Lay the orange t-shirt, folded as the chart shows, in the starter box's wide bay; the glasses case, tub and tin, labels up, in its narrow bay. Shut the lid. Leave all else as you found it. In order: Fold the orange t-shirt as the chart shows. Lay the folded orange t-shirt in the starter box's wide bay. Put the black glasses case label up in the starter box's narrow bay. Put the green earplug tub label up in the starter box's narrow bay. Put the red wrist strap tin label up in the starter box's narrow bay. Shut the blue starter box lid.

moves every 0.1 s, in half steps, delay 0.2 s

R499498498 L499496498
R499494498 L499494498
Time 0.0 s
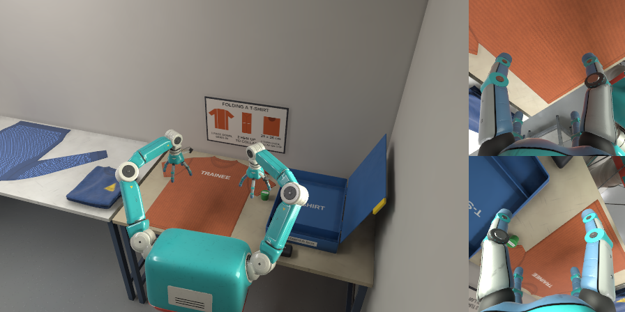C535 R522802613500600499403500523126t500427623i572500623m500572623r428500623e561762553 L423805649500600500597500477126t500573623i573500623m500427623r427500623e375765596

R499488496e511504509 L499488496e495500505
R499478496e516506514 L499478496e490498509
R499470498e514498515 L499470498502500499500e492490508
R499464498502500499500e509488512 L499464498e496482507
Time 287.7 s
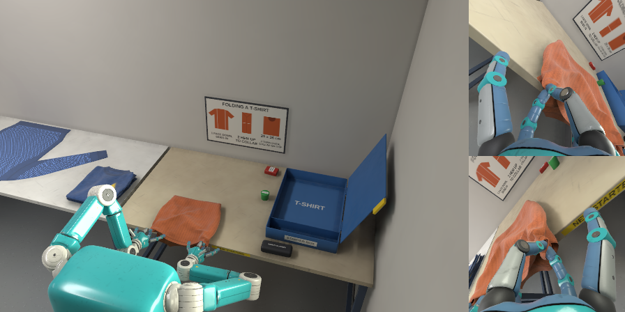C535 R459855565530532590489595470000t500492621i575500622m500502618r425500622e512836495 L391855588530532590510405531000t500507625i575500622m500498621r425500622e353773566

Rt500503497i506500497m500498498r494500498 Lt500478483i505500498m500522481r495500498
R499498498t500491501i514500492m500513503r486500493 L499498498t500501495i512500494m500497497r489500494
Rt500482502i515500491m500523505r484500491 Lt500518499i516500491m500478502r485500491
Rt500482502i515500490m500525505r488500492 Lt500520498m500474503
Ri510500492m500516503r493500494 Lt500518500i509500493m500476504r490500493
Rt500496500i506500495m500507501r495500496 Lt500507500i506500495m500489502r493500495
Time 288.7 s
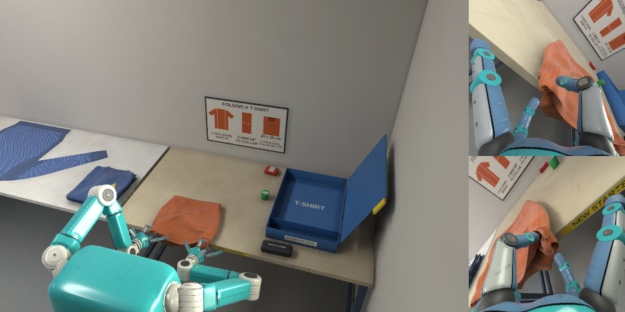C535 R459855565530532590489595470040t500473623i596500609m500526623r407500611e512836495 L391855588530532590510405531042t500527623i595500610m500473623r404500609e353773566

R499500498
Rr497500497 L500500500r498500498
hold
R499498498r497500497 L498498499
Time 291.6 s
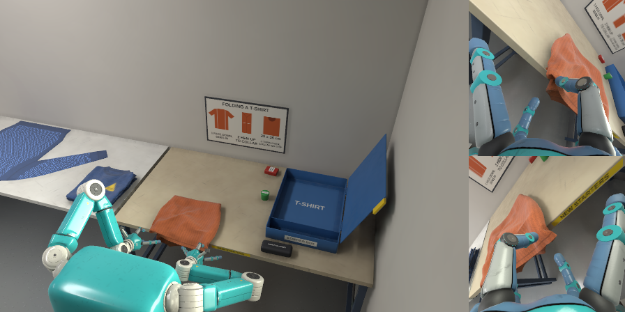C535 R458849552528546585485589457040t500473623i596500608m500526623r406500611e514833494 L385849577528546584514411543040t500527623i596500609m500473623r404500608e335772571

R499450498e498456501 L501450498e482468497
R500456500e499456498 L499456498e494460495
R500460500e499458496 L499460498e499460496
R501462498e499460496 L499460498e501462496
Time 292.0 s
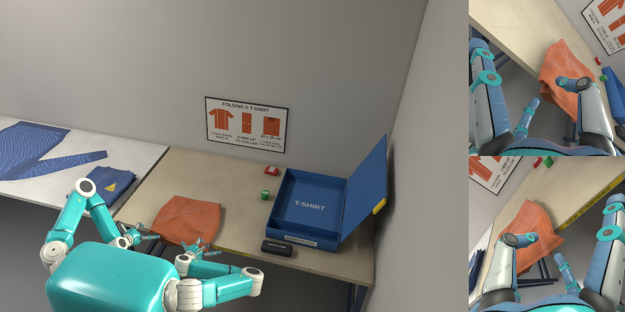C535 R458840552528545585486589458040t500473623i596500608m500526623r406500611e514826494 L385840578528545585514411543040t500527623i596500609m500473623r404500608e329769571

R501462498e499460496 L499462498e499464496
R499460498e499460498 L499460498e499462496
R499462498e498462499 L499462498e501464498
R499462498e498462499 L499462498e499464498
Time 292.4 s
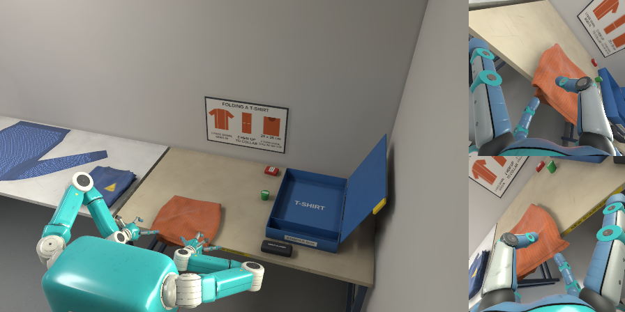C535 R458831553528545585486589457040t500473623i596500608m500526623r406500611e514814493 L385831577528545584514411543040t500527623i596500609m500473623r404500608e329758570

R500462500e499462498 L500462500e499464498
R500464500e499462498 L500464500e499466498
R499466498e499464498 L499464498e499466498
R499464498e498464499 L499464498e499466498
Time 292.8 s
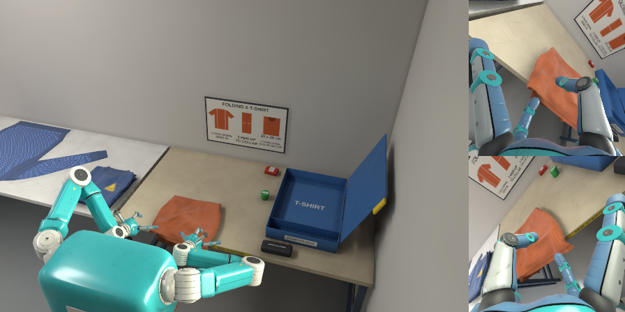C535 R458823553528545585486589458040t500473623i596500608m500526623r406500611e514806493 L385823578528545585514411543040t500527623i596500609m500473623r404500608e329750569

R499464498e498464499 L499466498e500468500
R499474498e498468494 L499474498e504474501
R499488498498500501500e498482494 Le504486501
hold
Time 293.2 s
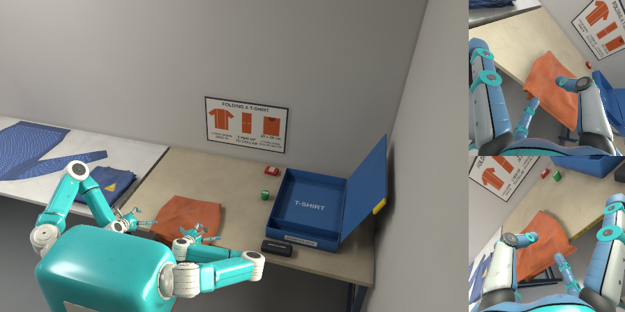C535 R458816553528545585486589458040t500473623i596500608m500526623r406500611e514798492 L385816578528545585514411543040t500527623i596500609m500473623r404500608e329743569

hold
hold
hold
R496496499498502501500t500497500m500503500 L498496501498502501500t500503500m500497500
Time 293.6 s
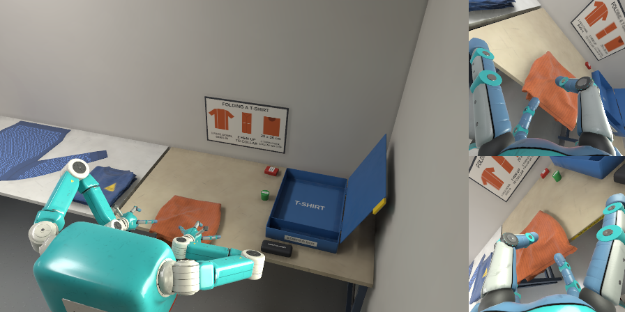C535 R458816553528546584485589457040t500473623i596500608m500526623r406500611e514798492 L385816578528545584514411543040t500527623i596500609m500473623r404500608e329743569

R492498502495502504500t500489500m500512500 L497498505495502504500t500512500m500488500
R485500505490504507500t500483500m500518500 L497500509490504507500t500517500m500483500
R478500504486508508500 L498500513485506511500
R473502506483510512500 L497502518481508512500
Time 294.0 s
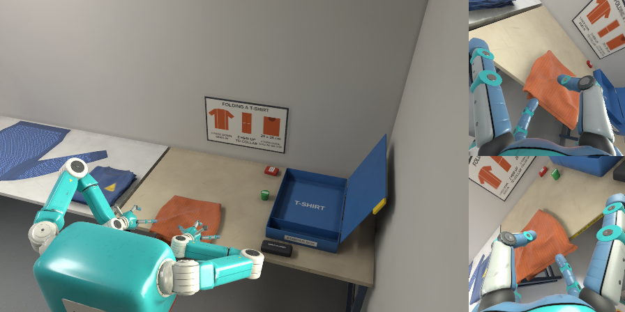C535 R457816553528550582482586453058t500464623i596500608m500535624r406500611e512798494 L384816579529550582518413547059t500537623i596500609m500464624r404500608e327741569

R469504509479510515500 L496504520477510515500
R469504509476510516500 L494504523476512516500e473458485
R467504510476512516500 L494504523476512516500
R467504510476512516500 L495504525476510516500
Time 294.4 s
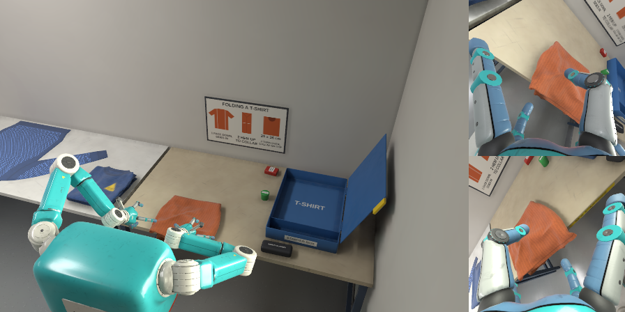C535 R450818555528565570470576442075t500456623i596500608m500544623r406500611e503801501 L384818583528565570531424558074t500544623i596500609m500456623r404500608e320733566

R467504510476510516500e463498530 L495504525474510516500
R467504510476510518500e472484532 L497502524474510516500
R467504510476512518500e472482532 L496504522476510516500
R467504510476512516500e471486528 L496504522476512516500e512480492
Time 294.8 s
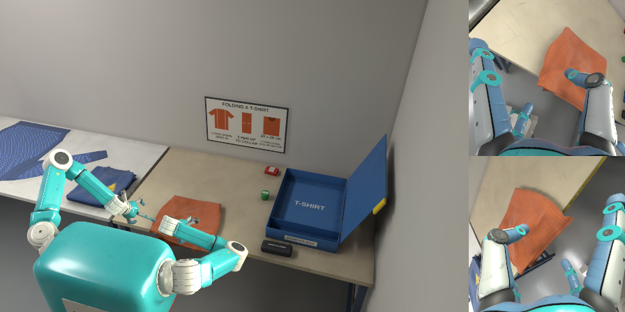C535 R443820557524580554456559432075t500456623i596500608m500544623r406500611e495801507 L383820589524581554544441568075t500544623i596500609m500456623r404500608e318725563

R467504510476512516500e472484525 L497504524476512516500e510494497
R467504510477510515500e478482523 L497504524476510516500e505506503
R469506509477510515500e480480523 L497504524476510518500e503520510
R469506509476512516500e481478520 L499504523476512518500e505524511
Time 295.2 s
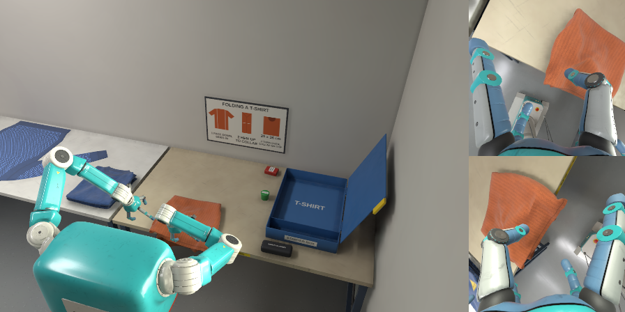C535 R436821559519590538445542428075t500456623i596500608m500544623r406500611e490798512 L382821593518590539555458572075t500544623i596500609m500456623r404500608e320723562

R467504510476512518500e481478520 L496506522476512516500e510528514
R467504510476510518500e481478518 L498506521476512516500
R469506509476510516500e481478518 L498504521474512516500
R469506509477512515500e481478518 L497504524476512516500
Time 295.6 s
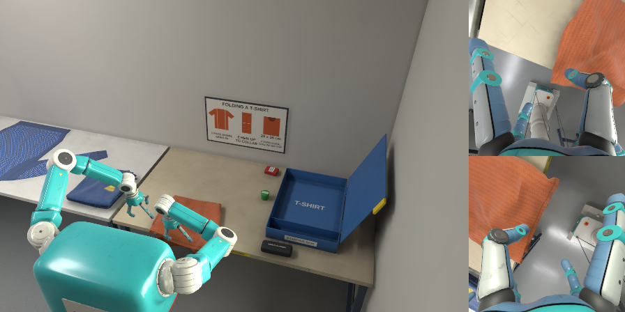C535 R429823561509598520435521427075t500456623i596500608m500544623r406500611e486793517 L381823599509598520565479573075t500544623i596500609m500456623r404500608e321728565

R469506509477512515500e482478516 L496506522477512515500
R473504508481510514500e485478513 L497504518479510515500
R479502506485506511500e489478512 L500502515483508512500
R486500502488504508500e494484508 L501500510490506507500
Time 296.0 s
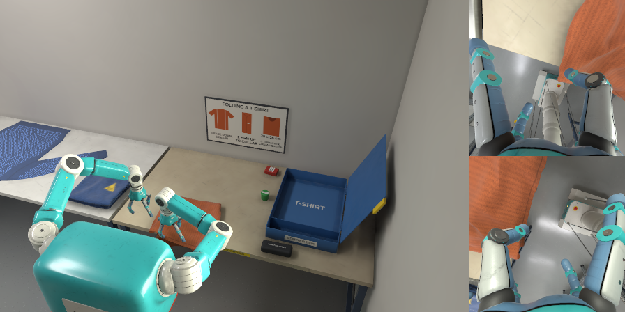C535 R422825563499600501427500431075t500456623i596500608m500544623r406500611e481788521 L380825603498600501572501569075t500544623i596500609m500456623r404500608e326736568

R490500501494504506500e497490505 L499500504493504504500
L498498501
hold
R499496498500500500500
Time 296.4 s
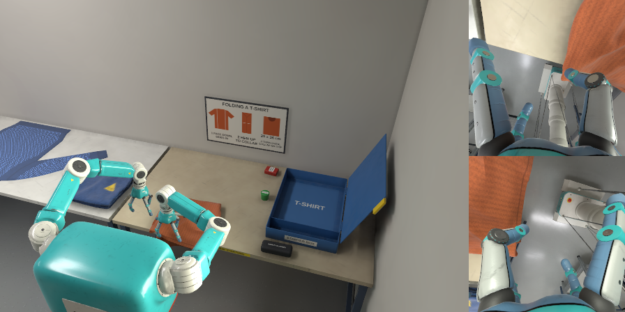C535 R419826563493600494425491434075t500456623i596500608m500544623r406500611e479784523 L380826605493599493575510566075t500544623i596500609m500456623r404500608e331742569

hold
hold
B500500495
B501500486
B502500474
